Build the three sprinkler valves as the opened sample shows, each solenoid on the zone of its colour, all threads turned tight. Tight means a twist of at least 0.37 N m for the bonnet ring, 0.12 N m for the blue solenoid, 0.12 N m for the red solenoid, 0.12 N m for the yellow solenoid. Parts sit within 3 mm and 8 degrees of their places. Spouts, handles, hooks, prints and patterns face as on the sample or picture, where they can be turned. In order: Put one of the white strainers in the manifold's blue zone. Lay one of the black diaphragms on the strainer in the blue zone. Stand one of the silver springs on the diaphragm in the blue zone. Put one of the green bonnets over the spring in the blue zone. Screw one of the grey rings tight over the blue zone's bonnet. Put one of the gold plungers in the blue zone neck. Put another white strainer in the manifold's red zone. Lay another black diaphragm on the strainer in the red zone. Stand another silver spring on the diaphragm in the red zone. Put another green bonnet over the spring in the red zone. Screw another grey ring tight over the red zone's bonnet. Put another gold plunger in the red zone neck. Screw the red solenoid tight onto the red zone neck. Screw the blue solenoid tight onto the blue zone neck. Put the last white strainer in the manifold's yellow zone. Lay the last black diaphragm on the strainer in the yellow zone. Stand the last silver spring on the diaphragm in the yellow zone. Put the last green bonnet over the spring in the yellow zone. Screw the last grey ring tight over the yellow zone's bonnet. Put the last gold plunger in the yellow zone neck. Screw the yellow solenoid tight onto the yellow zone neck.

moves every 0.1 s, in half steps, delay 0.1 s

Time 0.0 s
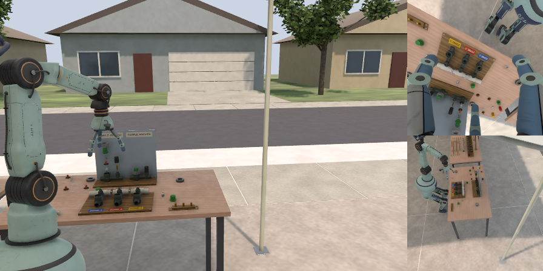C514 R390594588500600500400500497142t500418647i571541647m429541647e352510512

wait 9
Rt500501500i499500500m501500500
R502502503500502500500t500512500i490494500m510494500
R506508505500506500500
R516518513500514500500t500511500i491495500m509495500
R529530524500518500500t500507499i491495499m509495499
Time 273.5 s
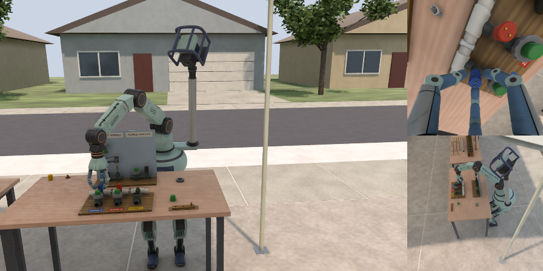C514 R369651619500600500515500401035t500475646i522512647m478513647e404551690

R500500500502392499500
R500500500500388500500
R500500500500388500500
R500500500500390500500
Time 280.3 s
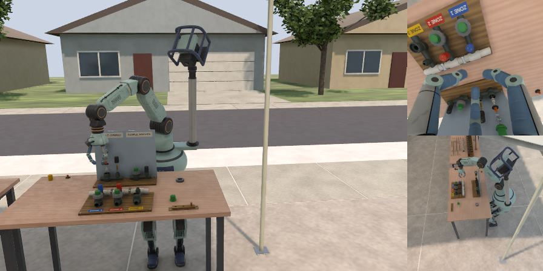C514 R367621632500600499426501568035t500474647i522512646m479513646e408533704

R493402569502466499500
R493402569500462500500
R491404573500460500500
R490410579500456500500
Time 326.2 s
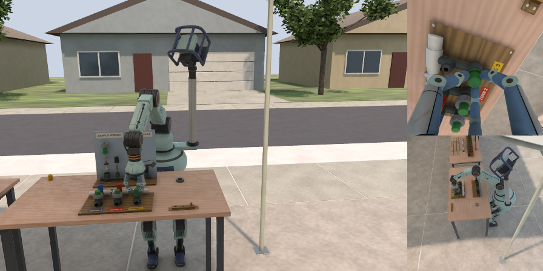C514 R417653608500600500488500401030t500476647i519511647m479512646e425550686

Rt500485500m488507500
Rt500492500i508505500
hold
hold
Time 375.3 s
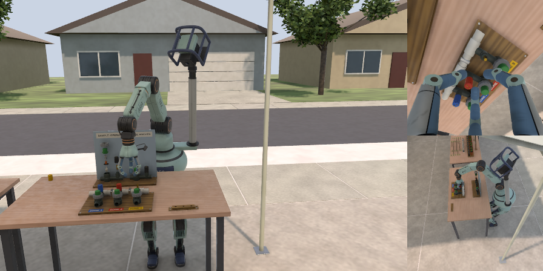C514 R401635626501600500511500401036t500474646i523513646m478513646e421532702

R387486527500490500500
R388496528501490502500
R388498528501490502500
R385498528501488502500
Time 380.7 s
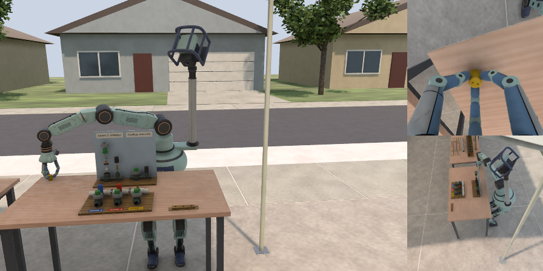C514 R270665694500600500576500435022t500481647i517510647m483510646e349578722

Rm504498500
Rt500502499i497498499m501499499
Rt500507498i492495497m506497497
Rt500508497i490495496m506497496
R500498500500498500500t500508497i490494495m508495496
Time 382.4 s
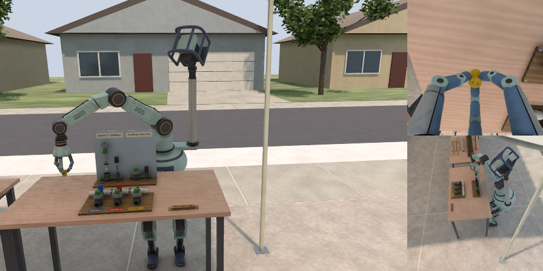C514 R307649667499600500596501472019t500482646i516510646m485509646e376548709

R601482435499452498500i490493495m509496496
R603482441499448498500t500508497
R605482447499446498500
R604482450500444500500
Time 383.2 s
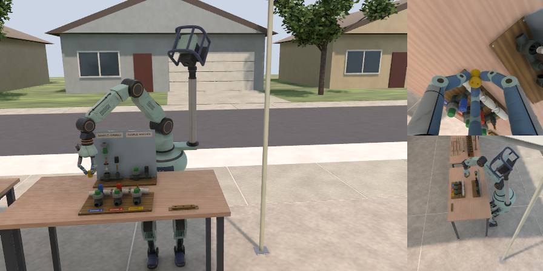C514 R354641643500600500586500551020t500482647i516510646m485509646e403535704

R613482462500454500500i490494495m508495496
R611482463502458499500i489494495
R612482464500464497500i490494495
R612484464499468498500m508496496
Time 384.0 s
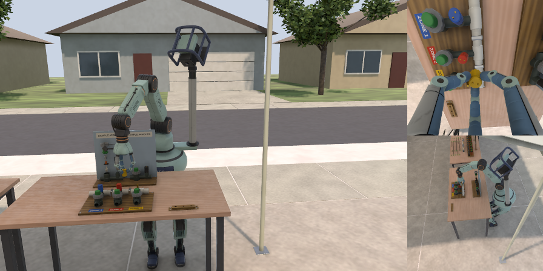C514 R403635627499600500546501589020t500483646i516510646m485509646e423532702

R559530480500486497500t499507497
R532532490499490498500
R512522496499492498500
R502510499
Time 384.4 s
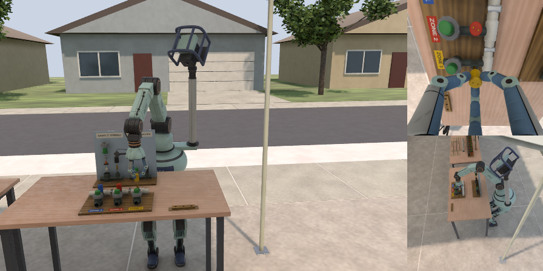C514 R415641623500600500537500593020t500483646i515510646m485509646e426535698

R497504500
hold
hold
hold
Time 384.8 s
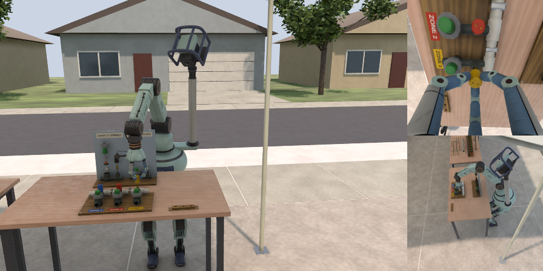C514 R415642623500600500537500593020t500483646i515510646m485509646e426535698

hold
R501502502
R501506502
R500514500
R500520500
R500524500
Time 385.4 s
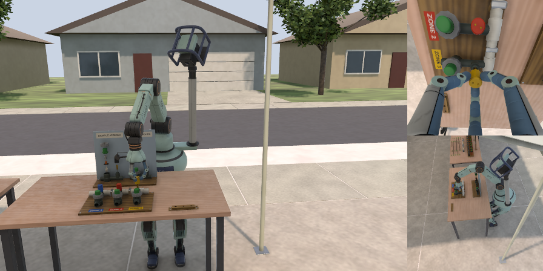C514 R415645623500600500537500593020t500483646i515510646m485509646e425536697

R500524500
R500524500t499507497m509497496
R502520499
R502514499
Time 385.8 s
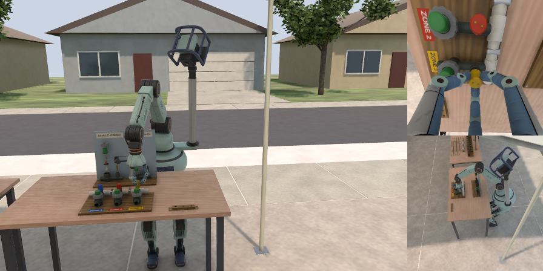C514 R415649623500600500537500593020t500483646i515510646m485509646e425538696

R500508500
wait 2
Rt499507497
Rt499507497
Rt499508496i489493494m510495495
Rt499509496i487492494m511494495
Rt499511495i486492492m512494494
Rt499507497i490494495m508496496
R500502500500502500500t499507497
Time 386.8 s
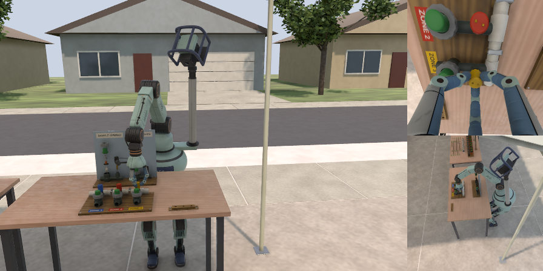C514 R415651623500600500537500593019t500483646i515510646m485509646e425539695

R500502500500512500500t499507497
R500502500500524500500t499508497m509496496
R500502500500544500500t499509496i488493494m510495495
R500502500500564500500t499510495i487492493m512494494
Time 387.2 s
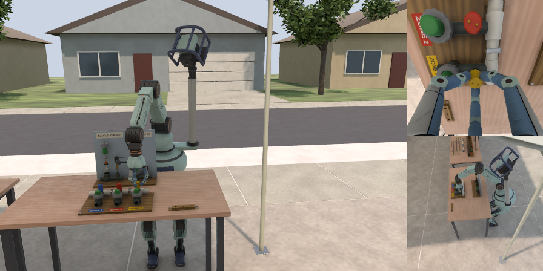C514 R415651623500600500554500584020t500483646i516510646m485509646e425539695

R500502500500582500500t499510495i486492493
R498502501500598500500t499510495
R498502501500602500500t499510495
R498502501500602500500t499510496m512493494
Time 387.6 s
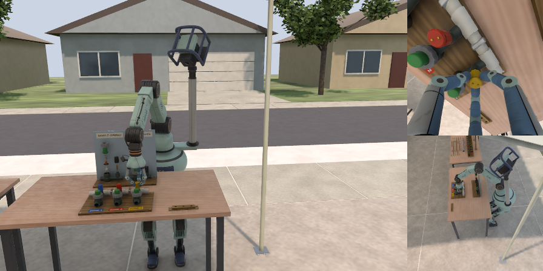C514 R415651623500600500595500531019t500483646i515510646m485509646e425539695

R501502502500604500500
R501502502500602500500
R500502503500604500500
R500502503500604500500
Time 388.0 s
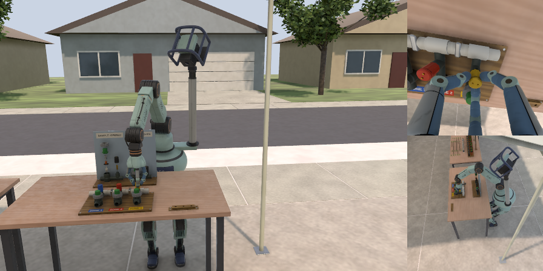C514 R415651623500600500593500464019t500483646i515510646m485509646e425538695

R501502502500604500500t499510495i487492493m512494494
R501502502500604500500
R501502502500602500500
R501502502500602500500
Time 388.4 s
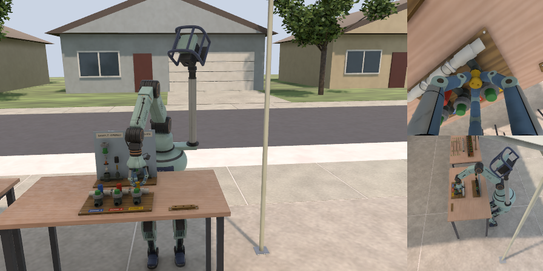C514 R415651623500600500531500405019t500483646i515510646m485510646e425538695

R501502502500602500500
R501502502500604500500t499509496
R500502500500604500500
R500502500500604500500
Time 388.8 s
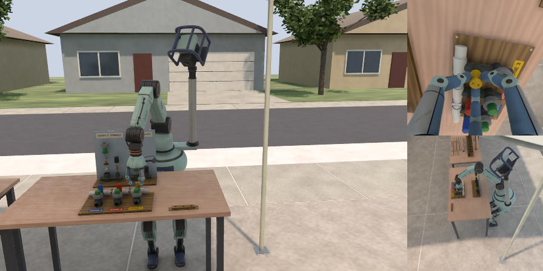C514 R415651623500600500464500407019t500484646i515510646m485510646e425538695

R501502502500602500500t499509496m513492493
R501502502499602498500
R500502500500604500500
R500502500500604500500
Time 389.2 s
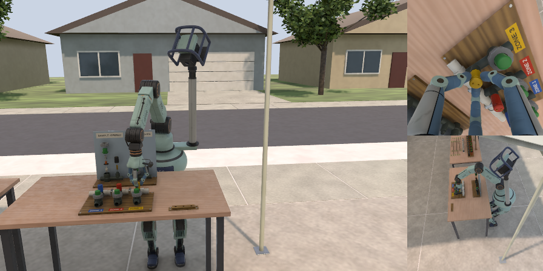C514 R415651623500600500409500460019t500483646i516510646m486510646e425538695

R502502499500602500500
R502502499500604500500
R500502500500604500500
R500502500498606501500
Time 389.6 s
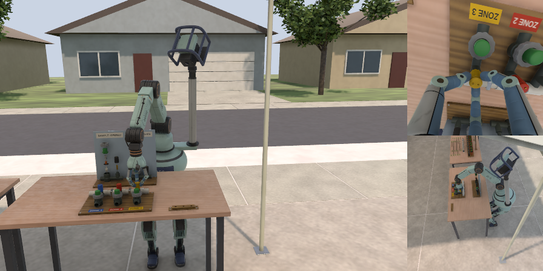C514 R415651623500600500411500545019t500483646i516510646m486510646e425539695

R500502500498602501500
R500502500500602500500
R500502500500590500500t499510496i486493493
R500502500500576500500
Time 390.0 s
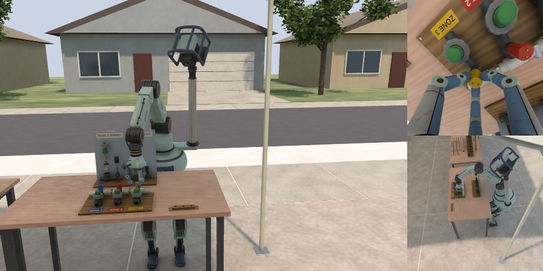C514 R415651623500600500458500591019t500483646i516510646m486509645e425539695

R500502500500556500500
R500502500500538500500
R500502500500520500500
hold
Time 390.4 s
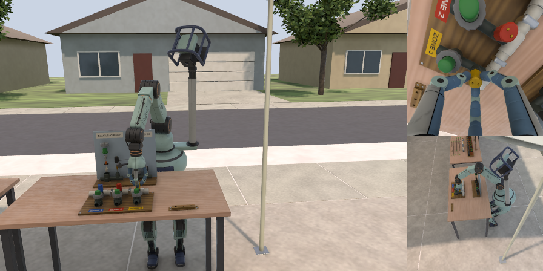C514 R415651623500600500495500600019t500483646i516510646m486509645e425539695

hold
R500502500500496500500t499508496i489495495m509495496
R500502500500488500500t500503499i496498499m503498499
R500502500500474500500t500499500i501500500m499501500
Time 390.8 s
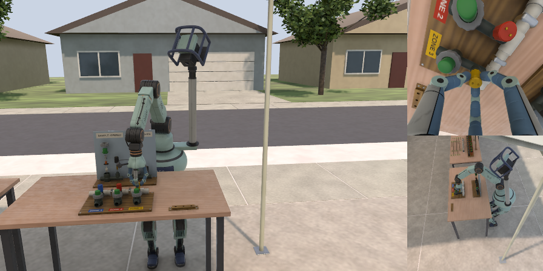C514 R415651623500600500492500600020t500482646i516510646m485509646e425539695

R500502500502456499500t500497500i503501500m498502500
R500502500502428499500t500495500i505502500m496503500
R500502500500404500500t500494500i505502500m494503500
R500500500500394500500t500495500
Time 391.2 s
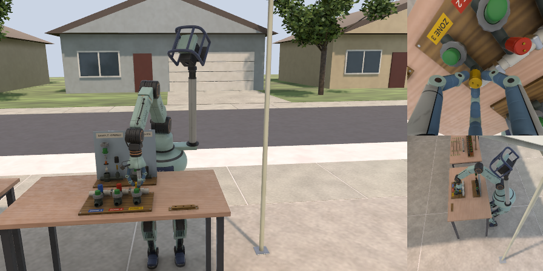C514 R415652623500600500445500584029t500477646i520512646m482511646e425539695

R499498498500392500500m497501501
R499498498500392500500t500499500
R500500500500390500500
R500500500500390500500
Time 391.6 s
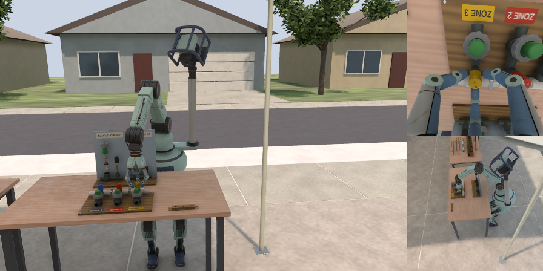C514 R415651623500600500404500527034t500475646i522513646m478513647e425539695

R500500500500394500500
R500500500502394499500
R500500500502392499500
R500500500500394500500
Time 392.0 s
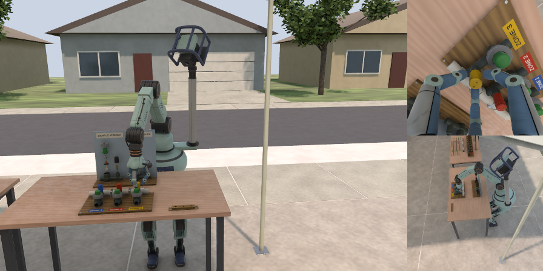C514 R415651623500600500415500448034t500475646i522513647m478512647e425539695

R500500500500394500500
R500500500502392499500
R500500500502392499500
R500500500500392500500
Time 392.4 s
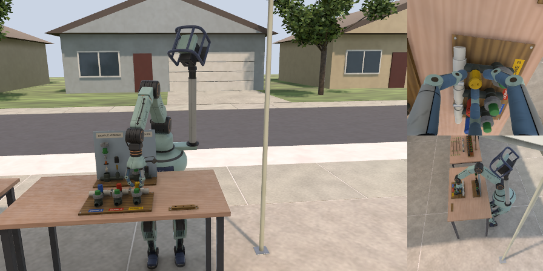C514 R415651623500600500479500402034t500475646i522513647m478512647e425539695

R500500500500394500500
R500500500500392500500
R500500500500392500500
R500500500500394500500
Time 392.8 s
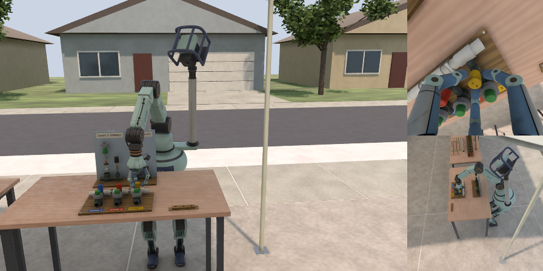C514 R415651623500600500557500418034t500475646i522513647m478512647e425539695

R500500500502392499500
R500500500502392499500
R500500500500392500500
R500500500500394500500
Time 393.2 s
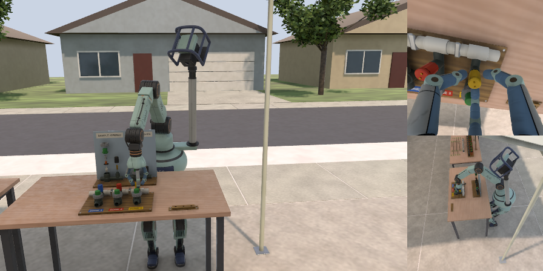C514 R415651623500600500600500495034t500475646i522513647m478512647e425539695

R500500500500392500500
R500500500500392500500
R500500500500396500500
R500500500500406500500
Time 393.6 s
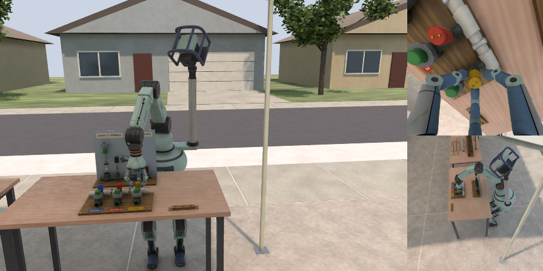C514 R415651623500600500573500568034t500475646i522513647m478512647e425539695

R500500500500420500500
R500500500500444500500
R500500500500462500500
R500500500500480500500
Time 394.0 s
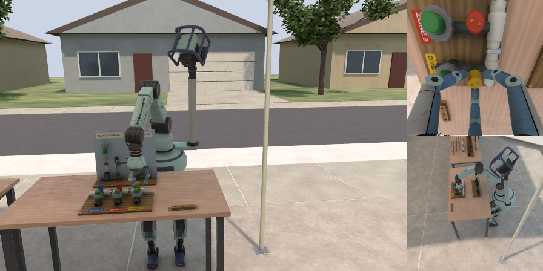C514 R415651623500600500535500594034t500475646i522513647m478512647e425539695

hold
hold
R498500501500504500500t500504500i496498500m505497500
R498500501500506500500
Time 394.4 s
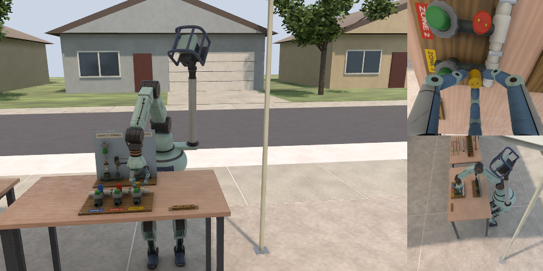C514 R415651623500600500533500594033t500475646i522512647m479512647e425539695

R500500500500508500500t500504500i496498500m505497500
R500500500500512500500t500504500i496497500m505497500
R500500500500524500500t500504500i496497500m505497500
R500500500500540500500t500504500i496497500m501499499
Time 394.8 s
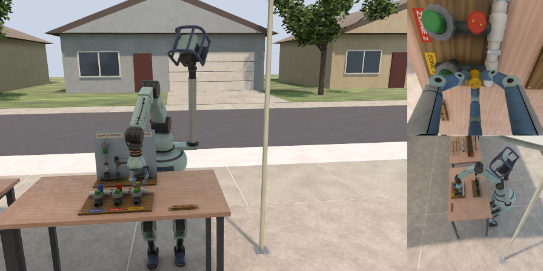C514 R415651623500600500541500591023t500480646i517510647m484509647e425539695

R500500500500552500500t500499500i495498500
R500500500500562500500t500504498i495498497m506496496
R500502500500578500500t500507497i491495495m511493495
R500500500498594501500t500509496i490495494m513492494
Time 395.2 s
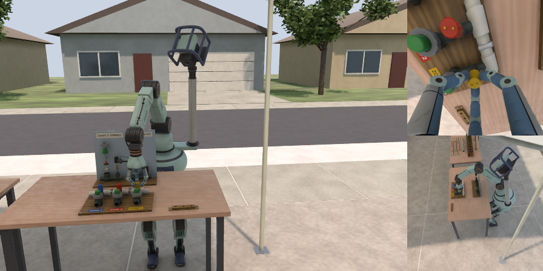C514 R415651623500600500581500559021t500481646i515509646m485509646e425539695

R500500500498600501500t500510496i489494494m513491494
R500500500500602500500i488493494m514491493
R500500500500604500500t500511495i487493493m514490492
R498500501500604500500
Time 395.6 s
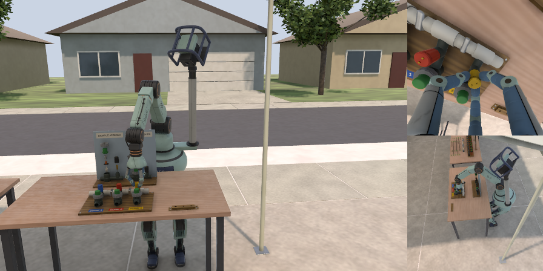C514 R415652623500600500599500486019t500481646i515508646m486509647e425539695

R498500501500602500500
R498500501500602500500
R498500501500600500500
R500500503500604500500
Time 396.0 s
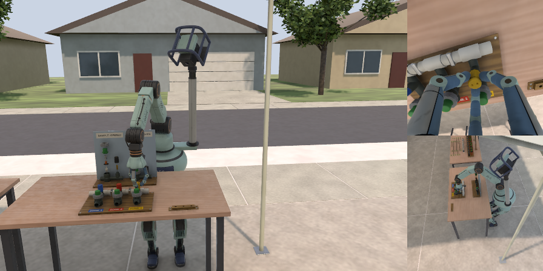C514 R415652623500600500562500422019t500482646i515509646m486509647e425539695

R500500503500604500500
R500500503500602500500
R501500502500600500500
R501500502500602500500
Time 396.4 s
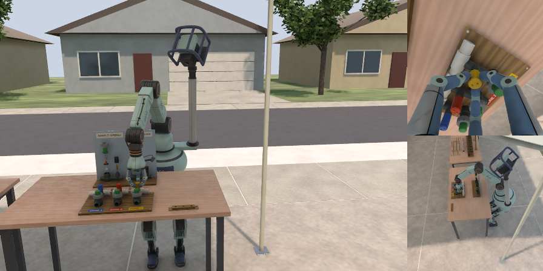C514 R415652623500600500498500400019t500482646i515509646m486510647e425539695

R500500503500602500500
R501500502500600500500
R501500502499602498500
R501500502499602498500t500510496m513489493
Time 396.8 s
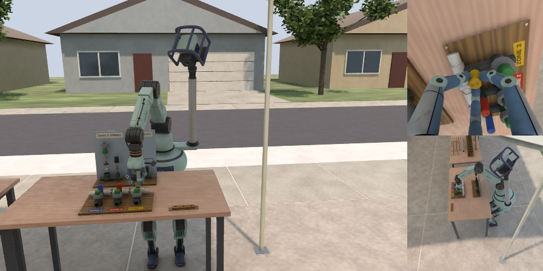C514 R415652623500600500423500436019t500482646i515509646m486510647e425539695

R501500502500604500500
R501500502500600500500
R501500502500600500500
R501500502500602500500
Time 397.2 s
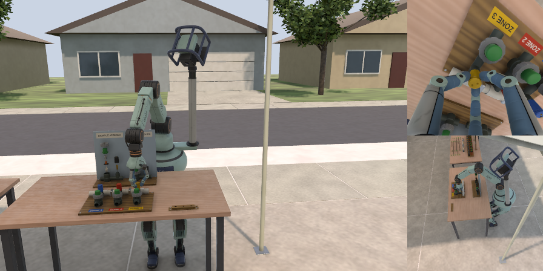C514 R415652623500600500400500509019t500482646i515509646m486509647e425539695

R503500500500600500500
R503500500500604500500
R503500500500602500500
R502500499500600500500
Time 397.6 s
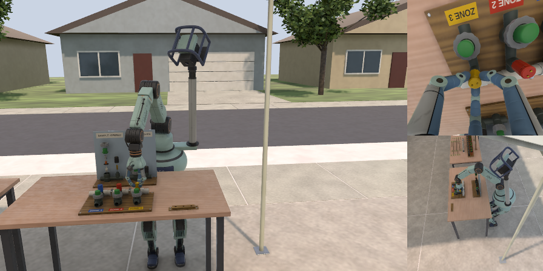C514 R415652623500600500435500576019t500482646i515508646m486509647e425539694

R502500499498590501500i486493493m512488492
R500500500498578501500
R500500500500558500500
R502500499500538500500
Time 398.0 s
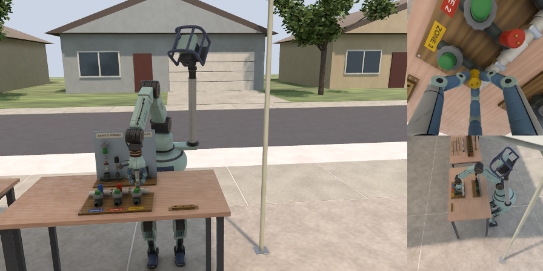C514 R415652623500600500487500599019t500481646i515509646m485508647e425539695

R502500499500520500500t500507497i491496496m509492495
Rt500508496i490495495
Rt500509496i489494494m511491494
Rt500508497i490494495m510492495
Rt500507497i492495496m508493496
R500500500500496500500t500502499i497498499m503498499
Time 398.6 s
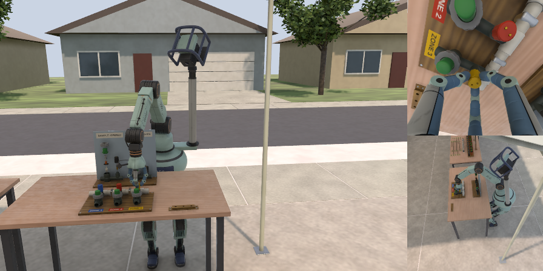C514 R415652623500600500496500600020t500481646i515509646m485508647e425539695

R500500500500490500500t500499500i501501500m499500500
R500500500500474500500t500497500i503502500m497502500
R502500499500456500500t500495500i504502500m496502500
R500500500500432500500t500494500i506503500m493504499
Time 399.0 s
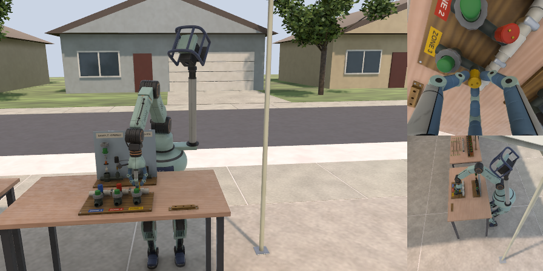C514 R415652623500600500481500598024t500479647i517510647m483509647e425539695

R500500500500410500500t500497500i504502500m495503499
R500500500500400500500
R500500500500398500500m499501500
R500500500500400500500
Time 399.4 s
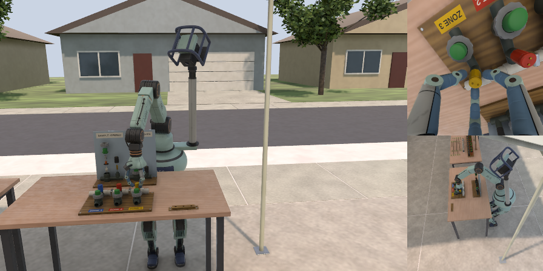C514 R415652623500600500424500565034t500475647i521513647m478512646e425539695

R500500500500398500500
R500500500500398500500
R500500500502400499500
R500500500502398499500
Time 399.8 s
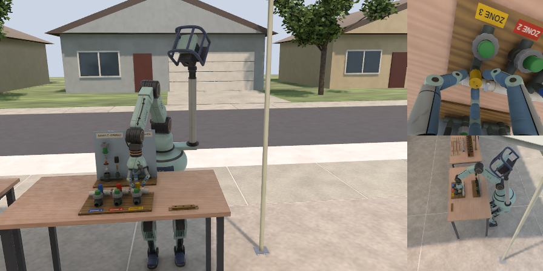C514 R415652623500600500400500504034t500475647i521513647m478513647e425539695

R500502500500400500500
R500500500500398500500
R500500500500398500500
R500500500500398500500
